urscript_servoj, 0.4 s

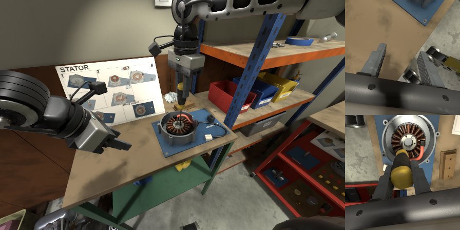R joints 130 30 -119 92 -56 83 124, 453 -140 228, 1 1 -100, 95 31 1, 28. L joints 115 50 -106 134 -90 55 -151, 360 73 151, 26 -41 -88, -84 -54 0, 54. Torso joints 377. Base. Head -14 40. Camera 122 -21 419, 74 -19 -64, -25 -97 0
servoj([2.2735, 0.5256, -2.0704, 1.6132, -0.9856, 1.4540, 2.1600]) # right
rq_move(189) # right
servoj([1.9999, 0.8644, -1.8539, 2.3313, -1.5714, 0.9654, -2.6434]) # left
rq_move(130) # left
set_torso([0.377])
set_base([0.000, 0.000, 0.0000])
set_head([-0.2497, 0.7015])

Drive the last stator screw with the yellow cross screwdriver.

servoj([2.2922, 0.5117, -2.1012, 1.6148, -0.9676, 1.4351, 2.3639]) # right
rq_move(210) # right
servoj([1.9996, 0.8640, -1.8540, 2.3303, -1.5708, 0.9654, -2.6442]) # left
set_base([0.000, 0.000, -0.0003])
